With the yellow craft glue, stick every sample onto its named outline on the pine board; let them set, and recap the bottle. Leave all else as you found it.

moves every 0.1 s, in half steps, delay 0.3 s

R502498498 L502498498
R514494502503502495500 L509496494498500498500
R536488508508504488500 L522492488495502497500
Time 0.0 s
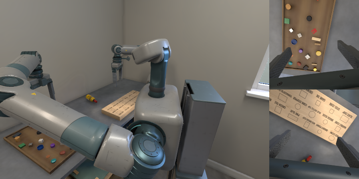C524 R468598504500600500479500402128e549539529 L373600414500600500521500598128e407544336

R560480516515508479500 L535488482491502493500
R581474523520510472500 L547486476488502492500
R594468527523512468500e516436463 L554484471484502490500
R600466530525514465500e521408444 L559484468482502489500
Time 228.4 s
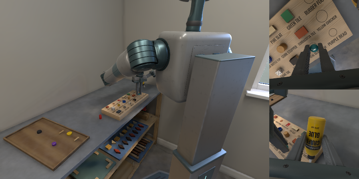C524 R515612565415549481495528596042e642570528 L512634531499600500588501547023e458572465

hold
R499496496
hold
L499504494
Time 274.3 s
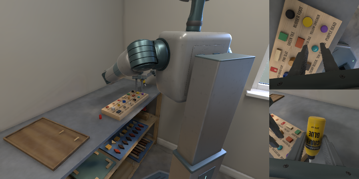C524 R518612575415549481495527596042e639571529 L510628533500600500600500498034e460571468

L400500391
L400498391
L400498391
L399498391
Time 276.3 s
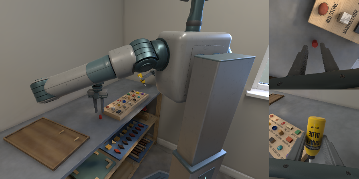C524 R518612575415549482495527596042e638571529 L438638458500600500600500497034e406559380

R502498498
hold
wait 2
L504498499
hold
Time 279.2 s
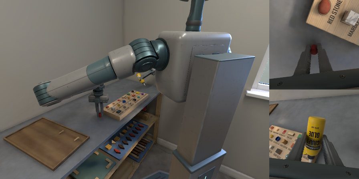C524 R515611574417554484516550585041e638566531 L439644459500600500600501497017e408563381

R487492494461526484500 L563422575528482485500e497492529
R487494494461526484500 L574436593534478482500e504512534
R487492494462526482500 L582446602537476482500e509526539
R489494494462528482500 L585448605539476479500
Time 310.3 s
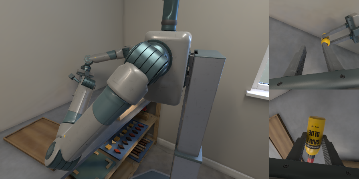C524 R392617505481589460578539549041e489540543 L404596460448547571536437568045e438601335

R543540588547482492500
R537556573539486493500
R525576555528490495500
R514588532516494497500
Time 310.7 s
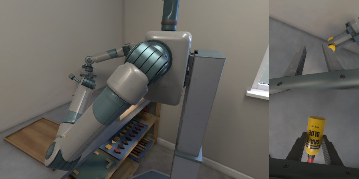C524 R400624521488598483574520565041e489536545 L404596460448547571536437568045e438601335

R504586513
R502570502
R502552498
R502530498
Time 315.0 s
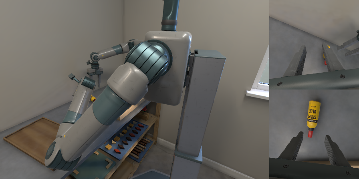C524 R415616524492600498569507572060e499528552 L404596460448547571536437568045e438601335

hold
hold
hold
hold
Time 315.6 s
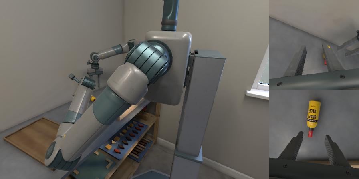C524 R415616524492600498569507572060e499528552 L404596460448547571536437568045e438601336

done
